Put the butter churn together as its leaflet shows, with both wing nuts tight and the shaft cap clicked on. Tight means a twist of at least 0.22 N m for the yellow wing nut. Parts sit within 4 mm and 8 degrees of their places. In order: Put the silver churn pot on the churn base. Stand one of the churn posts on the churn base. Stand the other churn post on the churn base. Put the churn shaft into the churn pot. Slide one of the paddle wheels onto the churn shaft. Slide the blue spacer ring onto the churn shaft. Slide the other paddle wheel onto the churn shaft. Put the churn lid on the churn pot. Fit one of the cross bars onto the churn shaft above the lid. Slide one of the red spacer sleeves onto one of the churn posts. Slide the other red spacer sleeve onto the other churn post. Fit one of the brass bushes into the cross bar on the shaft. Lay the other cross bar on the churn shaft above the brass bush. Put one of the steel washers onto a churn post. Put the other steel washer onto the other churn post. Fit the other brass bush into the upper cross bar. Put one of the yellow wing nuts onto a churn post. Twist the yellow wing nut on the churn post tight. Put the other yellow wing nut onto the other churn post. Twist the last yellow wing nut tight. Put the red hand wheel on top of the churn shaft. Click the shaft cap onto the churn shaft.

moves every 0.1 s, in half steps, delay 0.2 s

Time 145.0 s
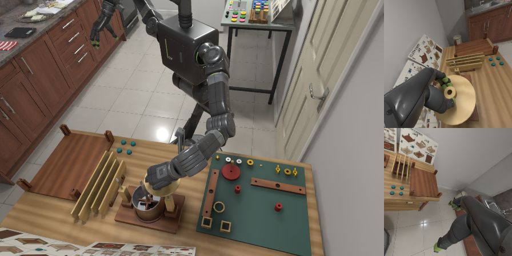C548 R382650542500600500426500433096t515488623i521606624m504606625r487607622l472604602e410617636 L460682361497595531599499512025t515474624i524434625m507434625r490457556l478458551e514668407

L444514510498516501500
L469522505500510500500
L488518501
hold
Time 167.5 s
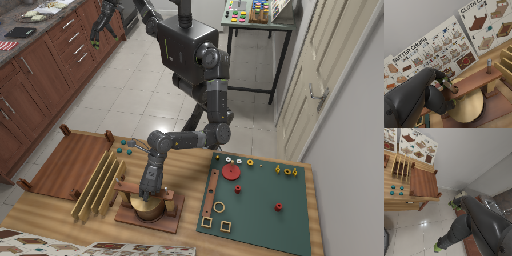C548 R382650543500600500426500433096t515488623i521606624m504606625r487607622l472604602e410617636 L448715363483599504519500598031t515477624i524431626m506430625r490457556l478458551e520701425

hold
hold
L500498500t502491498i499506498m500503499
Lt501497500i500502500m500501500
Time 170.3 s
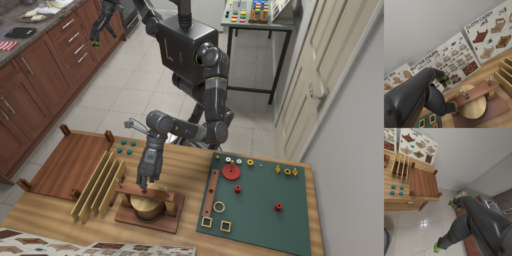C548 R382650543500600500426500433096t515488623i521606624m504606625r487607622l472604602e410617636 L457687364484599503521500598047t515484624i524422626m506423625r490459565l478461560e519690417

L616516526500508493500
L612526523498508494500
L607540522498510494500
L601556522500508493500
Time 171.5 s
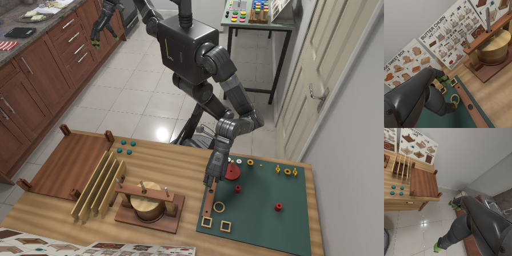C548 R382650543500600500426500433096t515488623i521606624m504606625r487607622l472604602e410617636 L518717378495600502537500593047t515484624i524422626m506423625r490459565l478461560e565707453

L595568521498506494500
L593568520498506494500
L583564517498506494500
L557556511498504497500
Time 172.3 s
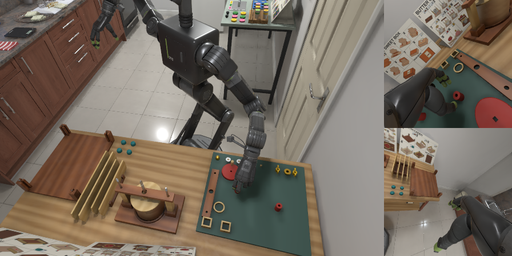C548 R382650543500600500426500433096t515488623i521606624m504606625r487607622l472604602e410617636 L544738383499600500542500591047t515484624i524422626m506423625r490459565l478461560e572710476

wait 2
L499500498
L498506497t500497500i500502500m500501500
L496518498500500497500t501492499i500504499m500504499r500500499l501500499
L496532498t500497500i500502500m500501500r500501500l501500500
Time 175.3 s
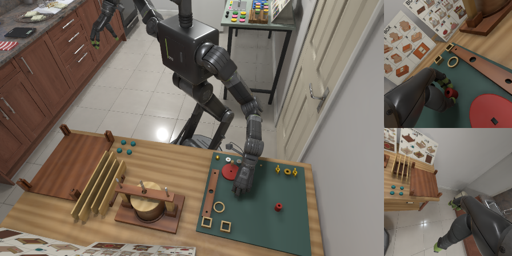C548 R382650543500600500426500433096t515488623i521606624m504606625r487607622l472604602e410617636 L543749383501600500543500590019t515472624i524438625m506438625r490460566l479461559e569712478

Li499506499m500504499r500500497l501499497
Li499507498r500500497
Lt501490498l500500498
Lr500500497l500500498
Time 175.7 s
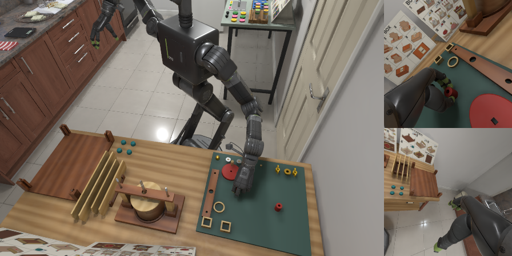C548 R382650543500600500426500433096t515488623i521606624m504606625r487607622l472604602e410617636 L543749383501600500543500590018t515471624i524438626m506438625r490460561l479460555e569712478

Lt502489497l500500498
Lt502488497r500499497l500499498
L497488500i498507498m499505498l500499498
L497470500t502488497r500499498
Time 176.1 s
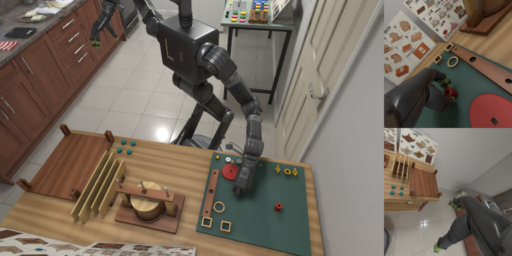C548 R382650543500600500426500433096t515488623i521606624m504606625r487607622l472604602e410617636 L543749383501600500543500590018t514471624i524438625m506438625r490460559l479460553e569712478

L489452498l500499499
L475442496500502500500t502487497i499508498r499499499l500499499
L451436493500504500500
L427434490500504500500r500499499
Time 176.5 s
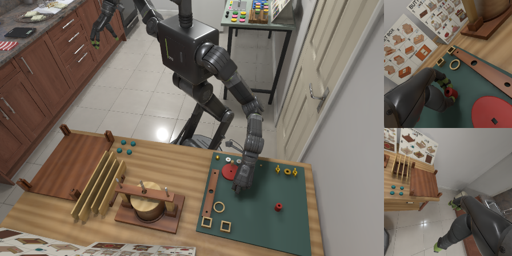C548 R382650543500600500426500433096t515488623i521606624m504606625r487607622l472604602e410617636 L540740382500600500543500590017t515471624i524437626m506439625r490458557l478459551e571711476

L407436490500506500500t502487496i498509497r500499499
L399436488500506500500e474500435
L399436488500506500500
L400436487501506502500
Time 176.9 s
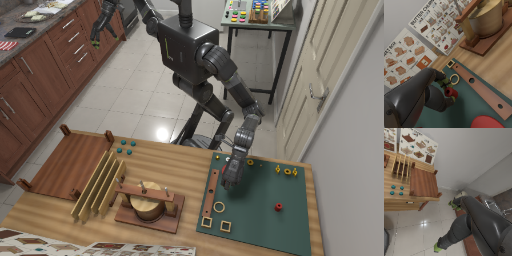C548 R382650543500600500426500433096t515488623i521606624m504606625r487607622l472604602e410617636 L525729381501600500546500589017t515470624i524438626m506439625r490458556l478458551e568710466

L401436489501506502500
L401436489500506500500
L400436490500506500500
L400436490500506500500
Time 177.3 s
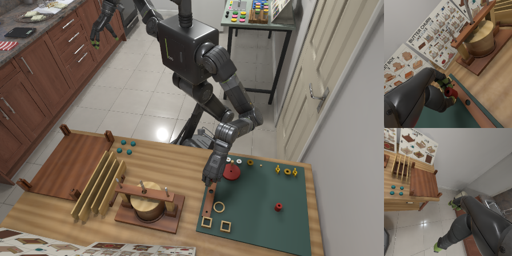C548 R382650543500600500426500433096t515488623i521606624m504606625r487607622l472604602e410617636 L503715378501600500550500586017t515470624i523438626m506439625r490457556l478458551e562707450

L400436487501506502500
L400438487501506502500
L399438488501506502500
L401438489500506500500
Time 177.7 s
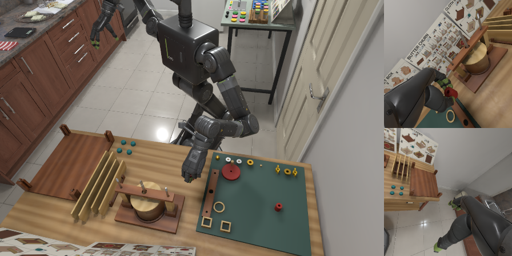C548 R382650543500600500426500433096t515488623i521606624m504606625r487607622l472604602e410617636 L486705376500600500553500585017t515470624i523438626m506439625r490457556l478458551e551701433

L400436490498506501500
L399438488498506501500
L397440490500508503500t501487496i499509497
L397442490501508502500
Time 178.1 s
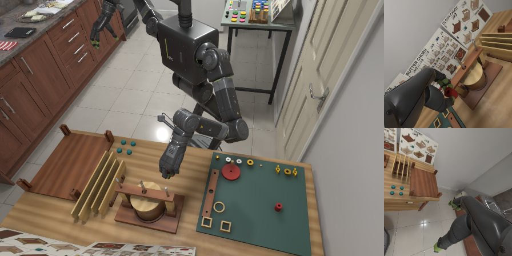C548 R382650543500600500426500433096t515488623i521606624m504606625r487607622l472604602e410617636 L467693374501600500556500583017t515470624i523438626m506439625r490457556l478458551e534694421

L394448489
L393460488498506501500
L390480487498508501500
L387498489498508501500
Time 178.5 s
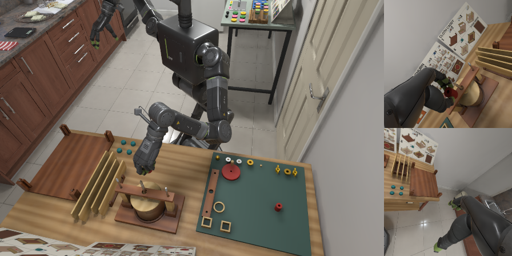C548 R382650543500600500426500433096t515488623i521606624m504606625r487607622l472604602e410617636 L446683372500600501560499580017t514471624i524438625m506439625r490457556l478458551e514686414

L391514489498506501500
L403522491498506501500
L427528490
L457530494500502503500
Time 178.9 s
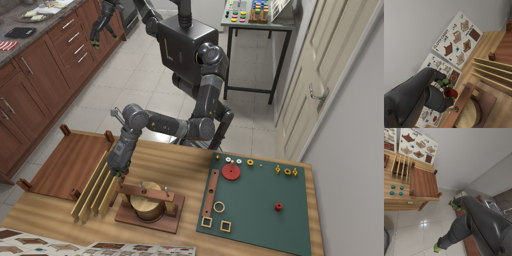C548 R382650543500600500426500433096t515488623i521606624m504606625r487607622l472604602e410617636 L423685370501600500564499577017t514471624i524438625m506439625r490457556l478458551e498681415

L480528497
hold
hold
L503500500
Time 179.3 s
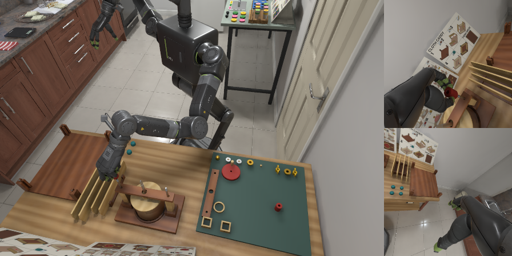C548 R382650543500600500426500433096t515488623i521606624m504606625r487607622l472604602e410617636 L419689369500600500565500576017t514471624i524438625m506439625r490457556l478458551e495681417

hold
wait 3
L504500499
hold
hold
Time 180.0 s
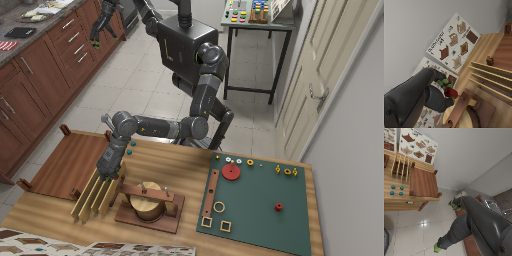C548 R382650543500600500426500433096t515488623i521606624m504606625r487607622l472604602e410617636 L419689369500600500565500576017t514471624i524438625m506439625r490457556l478458551e495682417

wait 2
L503502500
L503506500501500504500
L502510499
L502510499
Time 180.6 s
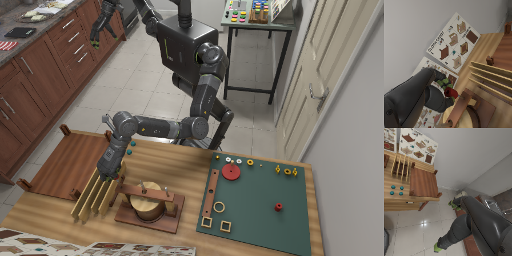C548 R382650543500600500426500433096t515488623i521606624m504606625r487607622l472604602e410617636 L419690369500600500565500576017t514471624i524438625m506439625r490457556l478458551e496683417

L502510499501500502500
L502510499
L502510499
L502510499
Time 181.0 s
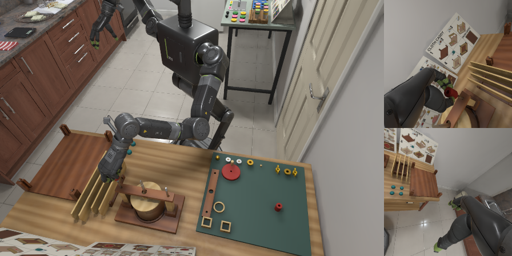C548 R382650543500600500426500433096t515488623i521606624m504606625r487607622l472604602e410617636 L419692369497600501565501576017t514471624i524438625m506439625r490457556l478458551e497684418

L503510500
L503508500
L502506499
hold
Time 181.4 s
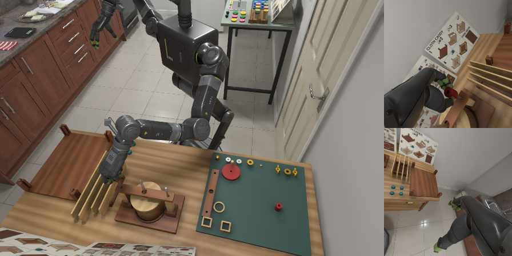C548 R382650543500600500426500433096t515488623i521606624m504606625r487607622l472604602e410617636 L419694369497600501565501576017t514471624i524438625m506439625r490457556l478458551e497685418

hold
hold
L501510502
L501522502
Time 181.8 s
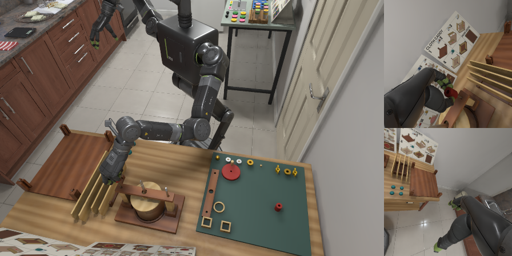C548 R382650543500600500426500433096t515488623i521606624m504606625r487607622l472604602e410617636 L419695369497600501565501576017t514471624i524438625m506439625r490457556l478458551e497685418

L500534500
L502538499
L502542499
L503542500
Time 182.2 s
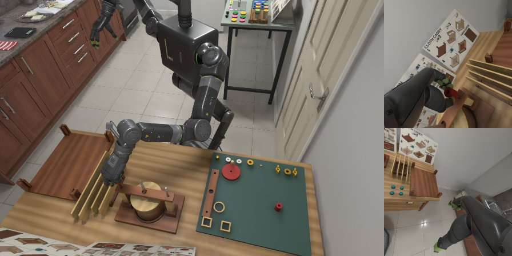C548 R382650543500600500426500433096t515488623i521606624m504606625r487607622l472604602e410617636 L419702369497600501565501576017t514471624i524438625m506439625r490457556l478458551e498688419

L502536499
L500528500
L500514500
hold
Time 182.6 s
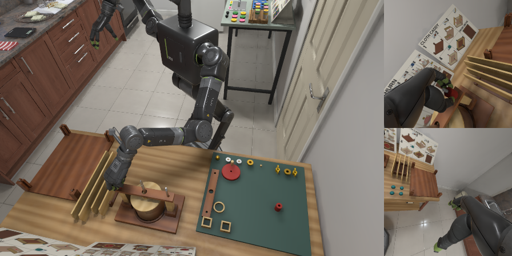C548 R382650543500600500426500433096t515488623i521606624m504606625r487607622l472604602e410617636 L419708369497600501565501576017t514471624i524438625m506439625r490457556l478458551e500691421

L502500499
hold
Lt503487497i498510497
Lt501494499i499505499m500503499
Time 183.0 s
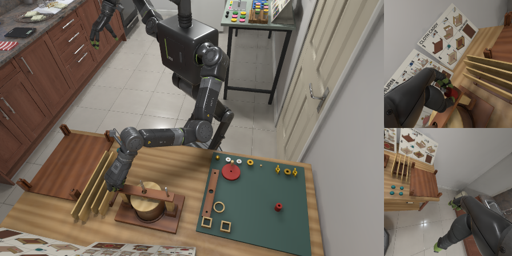C548 R382650543500600500426500433096t515488623i521606624m504606625r487607622l472604602e410617636 L419709369497600501565501576017t514471624i524438625m506439625r490457556l478458551e500692421

Lt499500500i501500500m500501500
Lt500501500i500499500m500499500
Lt500501500i500498500m500498500
Lt500501500i499498500m500497500
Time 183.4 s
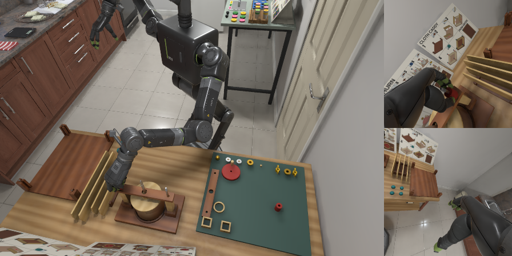C548 R382650543500600500426500433096t515488623i521606624m504606625r487607622l472604602e410617636 L419709369497600501565501576020t514473624i525437626m506438625r490457556l478458551e500692421

Lt500502500i500497500m500497500
Lt501508500i500491500m500491500r500500503l500501503
Lt501509500i500489500m500489500r500501504
Lt501506500r500502507l501502506
